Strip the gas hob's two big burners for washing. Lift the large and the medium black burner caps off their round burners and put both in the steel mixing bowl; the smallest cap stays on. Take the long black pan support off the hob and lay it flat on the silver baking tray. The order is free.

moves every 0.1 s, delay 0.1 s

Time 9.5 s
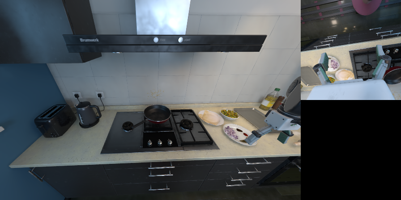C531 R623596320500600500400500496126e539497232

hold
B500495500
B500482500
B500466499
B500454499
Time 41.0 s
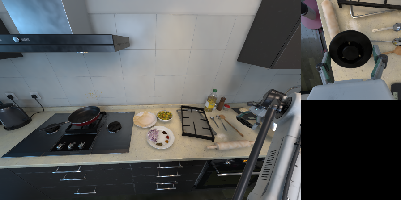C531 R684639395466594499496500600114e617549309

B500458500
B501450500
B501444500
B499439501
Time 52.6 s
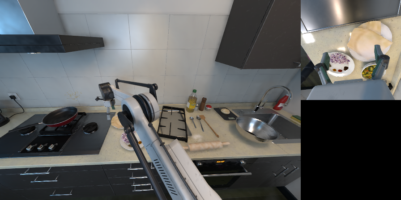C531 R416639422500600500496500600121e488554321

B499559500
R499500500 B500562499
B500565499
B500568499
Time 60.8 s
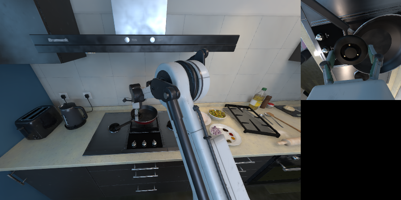C531 R475639417500600500495500600094e519526312

R576499494
R576499494
R576500493
R575500494
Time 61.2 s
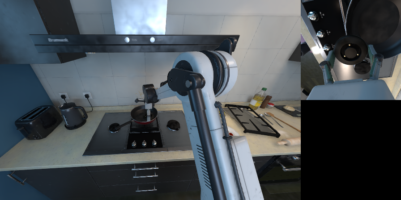C531 R499639415500600500495500600094e529520309

R575500494
R575499494
R576499494
R576499493
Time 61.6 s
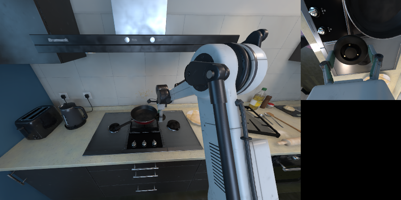C531 R523639413500600500495500600094e539516306

R576500494
R576500494
R576499494
R576499494
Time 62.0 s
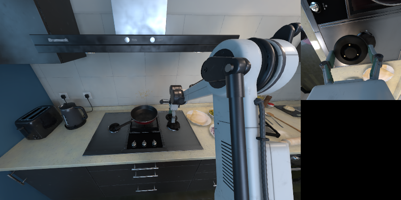C531 R547639411500600500495500600094e548514304

R576500494
R575500494
R575500494
R576499494
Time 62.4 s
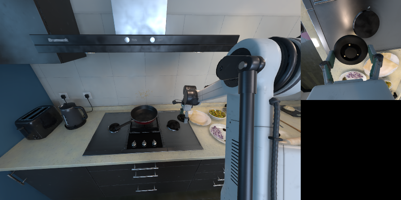C531 R571639409499600500495500600094e556514303

R576499494
R576499494
R576500494
R576500493
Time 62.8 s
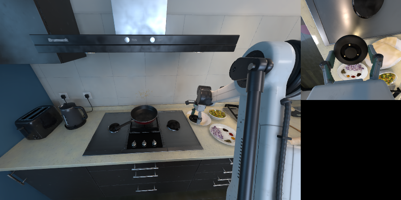C531 R595639408499600500495500600094e565515304

R576500493
R576500494
R575499494
R576500494
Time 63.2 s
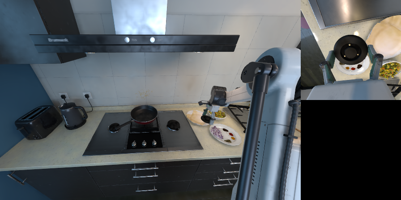C531 R619639406499600500495500600094e575518304

R576500494
R576499494
R576500494
R575500494
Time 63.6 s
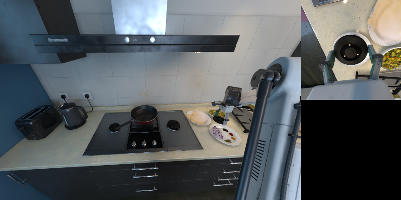C531 R643639404499600500495500600094e585523306

R575500493
R575499493
R576499493
R576500494
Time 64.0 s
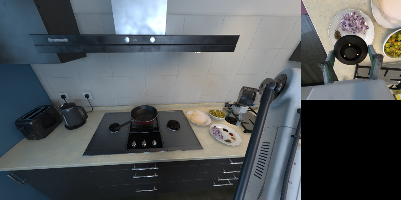C531 R667639402499600500495500600094e596530308

R575500494
R572500494
R564500495
R552500495
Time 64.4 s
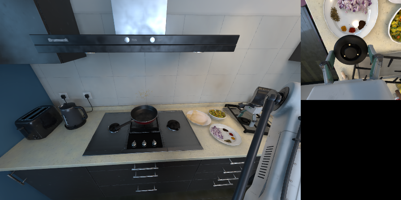C531 R691639400499600500495500600094e608540309

R537500497
R521499498
hold
hold
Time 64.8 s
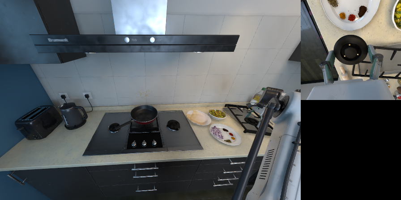C531 R702639399500600500495500600094e615548310

hold
hold
B500498500
B500495500
R500500500 B500489500
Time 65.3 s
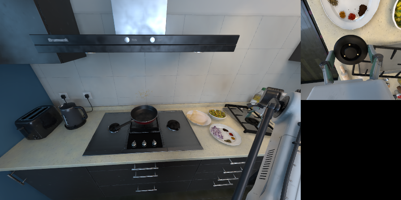C531 R703639399500600500495500600094e616548310

B500483500
B501478500
B501472500
B500467500
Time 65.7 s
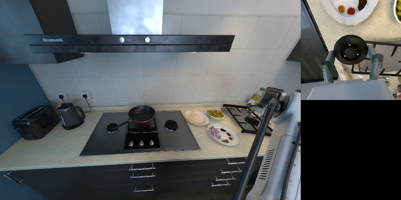C531 R703639399500600500495500600094e616548310

B500462500
B501457500
B501452501
B500448501
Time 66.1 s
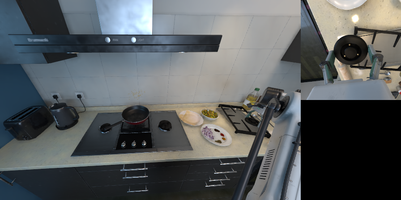C531 R703639399500600500495500600094e616548310

B501445500
B501441500
B500438500
B501435500
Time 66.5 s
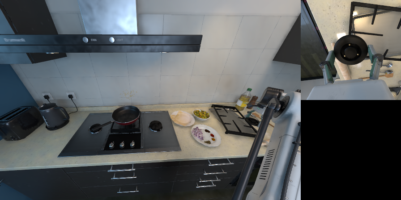C531 R703639399500600500495500600094e616548310

B501432500
B501430501
B501428501
B501427500
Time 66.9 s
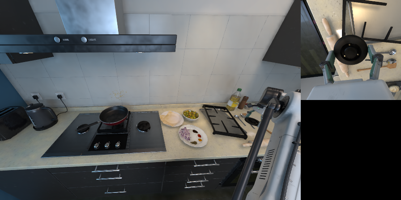C531 R702639399500600500495500600094e616548310

B501427500
B501427500
B501427501
B501427501
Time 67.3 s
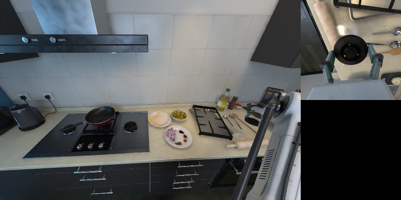C531 R703639399500600500495500600094e616548310

B501428500
B500430500
B500432500
B501434500
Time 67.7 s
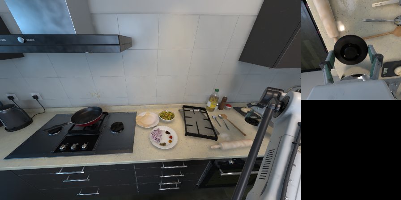C531 R702639399500600500495500600094e616548310

B501436500
B501439501
B501443501
B500448500
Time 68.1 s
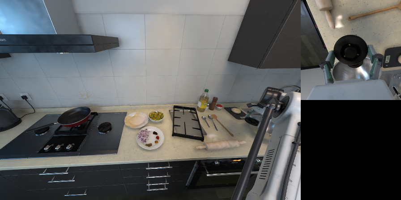C531 R702639399500600500495500600094e616549310

B500452500
B501456500
B500460500
B500466500
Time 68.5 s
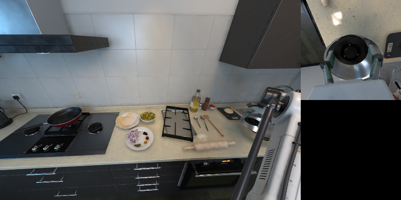C531 R702639399500600500495500600094e616548310

B501471500
B500476500
B500482501
B500488500
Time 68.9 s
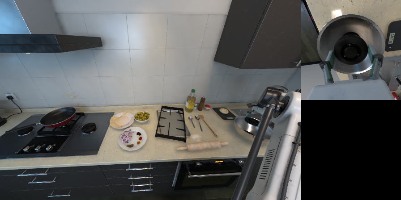C531 R702639399500600500495500600094e616549310

B500493500
hold
hold
hold
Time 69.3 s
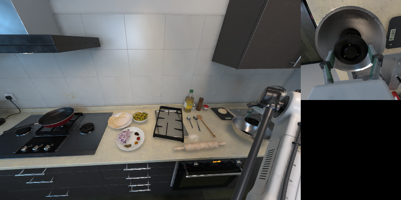C531 R702639399500600500495500600094e616548310

hold
hold
hold
R503508499
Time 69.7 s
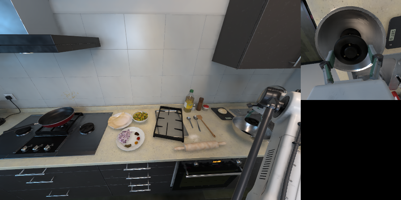C531 R703639399500600500495500600094e616548310

R506519499
R510534498
R511545498
R510555498
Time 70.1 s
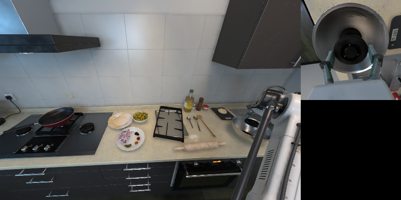C531 R704644399500600500495500600094e617551311

R507560499
R505558499
R502552500
R501541499
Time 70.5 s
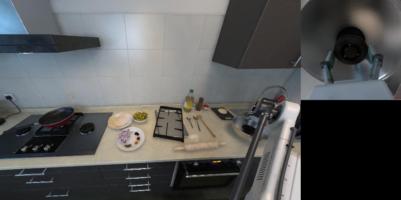C531 R707662398500600500495500600094e621560314

R500532500
R500523500
R500519500
R500512500
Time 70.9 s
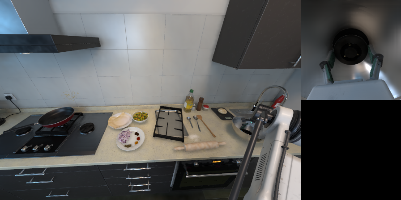C531 R707674398500600500495500600094e623566315

hold
hold
hold
R500502500500501500513
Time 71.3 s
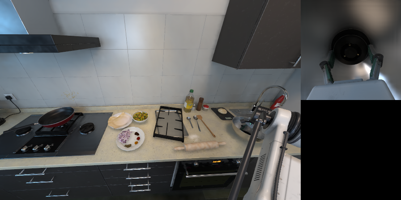C531 R707677398500600500495500600094e624568316

hold
R500501500
hold
R500495500
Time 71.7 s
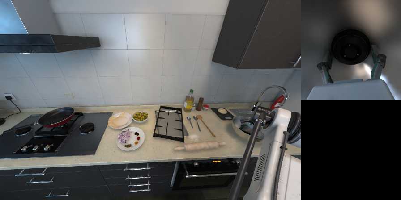C531 R707677398500600500496500600108e624568316

R500487500
R500476500
R500466500
R500457500
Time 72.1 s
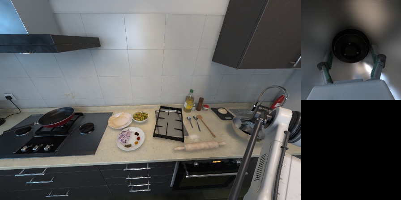C531 R707674398500600500496500600108e623566315

R500448500
R499441499
R497437497
R493437492
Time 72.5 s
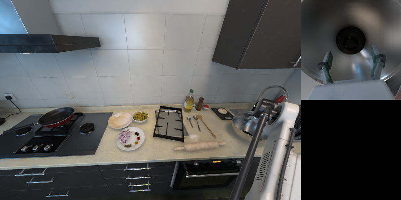C531 R707659398500600500496500600108e621559313

R487440485
R480446478
R475455473
R474466472
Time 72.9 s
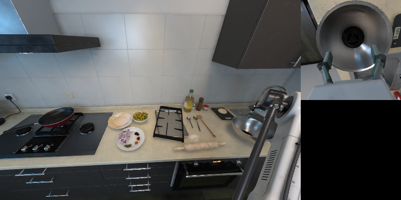C531 R704640395500600500496500600108e616546308

R477475475
R483484481
R490491489
hold
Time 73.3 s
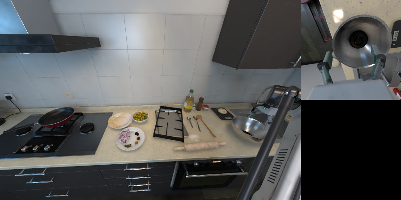C531 R696630387501600500496500600108e609533301

hold
hold
hold
hold
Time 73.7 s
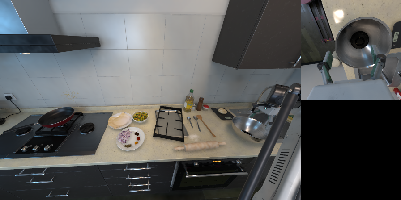C531 R695629385500600500496500600108e608531300

R500500500
hold
hold
hold
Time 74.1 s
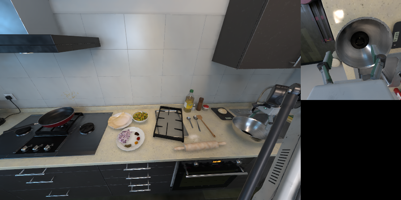C531 R695629385500600500496500600108e608532300

hold
hold
hold
hold
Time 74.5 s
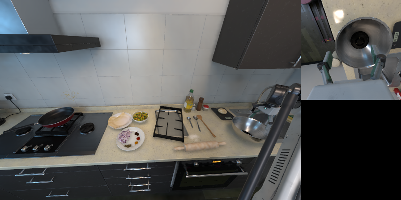C531 R695629385500600500496500600108e608532300

done
